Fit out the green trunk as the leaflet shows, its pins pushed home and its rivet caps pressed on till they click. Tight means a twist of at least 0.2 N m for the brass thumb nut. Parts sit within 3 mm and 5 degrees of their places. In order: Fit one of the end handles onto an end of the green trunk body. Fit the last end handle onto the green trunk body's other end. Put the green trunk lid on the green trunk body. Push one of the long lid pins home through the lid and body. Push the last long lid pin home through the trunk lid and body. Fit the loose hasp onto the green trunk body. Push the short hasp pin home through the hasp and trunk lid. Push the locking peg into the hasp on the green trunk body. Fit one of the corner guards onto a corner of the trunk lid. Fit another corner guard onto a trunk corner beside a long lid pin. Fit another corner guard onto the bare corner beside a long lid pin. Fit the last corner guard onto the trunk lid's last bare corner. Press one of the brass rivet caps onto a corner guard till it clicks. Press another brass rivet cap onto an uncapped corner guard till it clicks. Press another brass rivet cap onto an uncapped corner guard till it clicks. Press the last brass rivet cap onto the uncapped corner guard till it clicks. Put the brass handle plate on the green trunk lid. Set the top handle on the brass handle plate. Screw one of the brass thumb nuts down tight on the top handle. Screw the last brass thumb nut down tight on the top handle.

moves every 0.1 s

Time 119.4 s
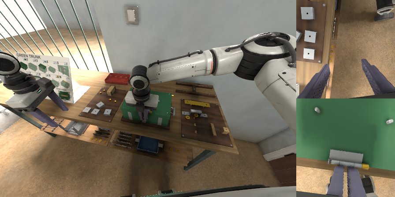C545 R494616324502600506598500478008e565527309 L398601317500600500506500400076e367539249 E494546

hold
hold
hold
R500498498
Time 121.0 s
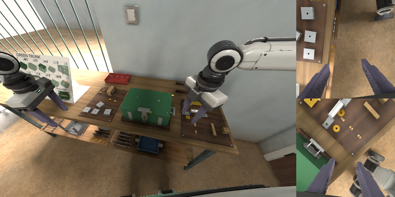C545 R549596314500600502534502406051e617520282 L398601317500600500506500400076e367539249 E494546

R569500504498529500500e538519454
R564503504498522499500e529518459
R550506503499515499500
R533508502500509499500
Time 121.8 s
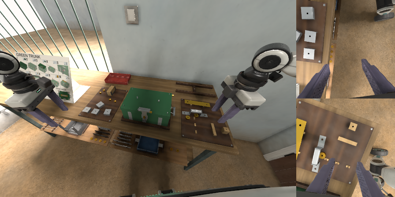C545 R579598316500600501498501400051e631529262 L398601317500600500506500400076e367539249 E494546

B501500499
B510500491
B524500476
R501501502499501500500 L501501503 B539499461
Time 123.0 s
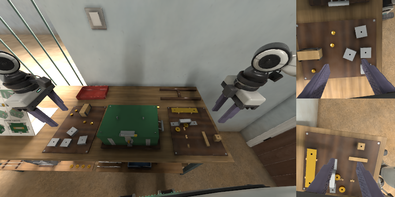C545 R579598316500600500497500400051e631529262 L398600317500600500506500400076e367539249 E494546

hold
R500501501
hold
hold
L508504494
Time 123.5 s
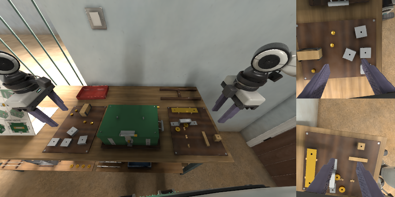C545 R579598316500600500497500400051e631529262 L398601317500600500506500400076e367539249 E494546

L516509488500499500478
L525518481500498500500
L531526477500497500500
L532532476500497500500
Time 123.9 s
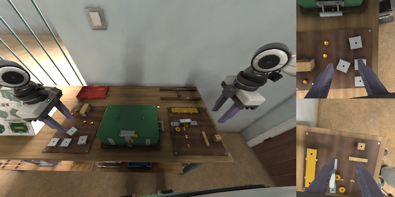C545 R579598316500600500497500400051e631529262 L408608309499600500509500400054e367541247 E494546

L529533478500498499500
L520528485500498499500
L511520491
L505511497
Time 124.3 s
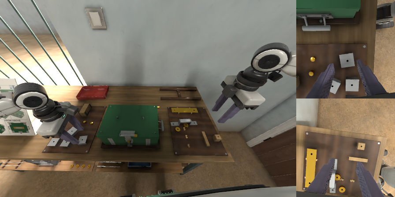C545 R579598316500600500497500400051e631529262 L417620302500600500512500401054e367545247 E494546

L502504499
hold
hold
L499507499
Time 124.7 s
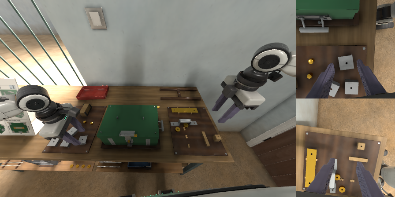C545 R579598316500600500497500400051e631529262 L417621302500600500512500401054e367546247 E494546

L499514499
L499517499
L500515499500500500460
L500509500500500500460
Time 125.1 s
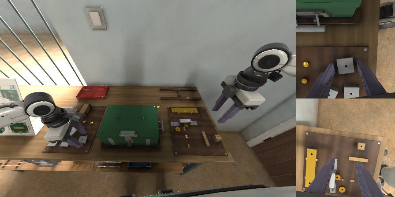C545 R579598316500600500497500400051e631529262 L417628301500600500512500401054e367548247 E494546

L500503500500500500460
L500500500500500500460
L500500500500500500490
L500500500500500500490
L500498500500500500490
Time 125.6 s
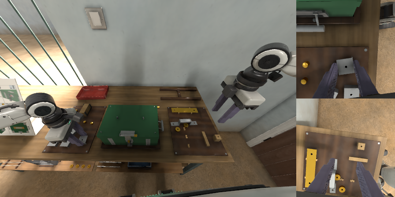C545 R579598316500600500497500400051e631529262 L417628302500600500512500401038e367548247 E494546

L500488500
L502475500500501500500
L509460500500503500500e500486504
L518451499500504500500e503484511
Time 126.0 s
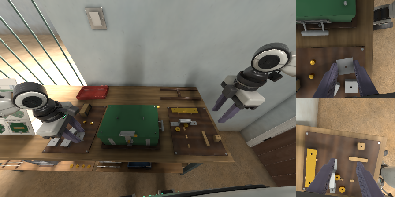C545 R579598316500600500497500400051e631529262 L420615302500600500509500400038e367545247 E494546

L532451498500505500500e509487523
L544458498499507500500e516488536
L552470498499507500500e522490544
L553483497499505500500e527492543
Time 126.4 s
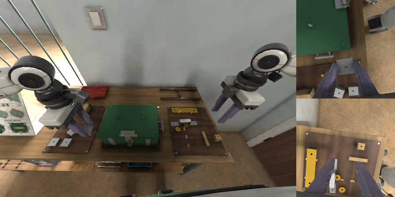C545 R579598316500600500497500400051e631529262 L439599301500600500500500400038e373539261 E494546

L541497497500503500500
L526506498
L512507499
L504503500
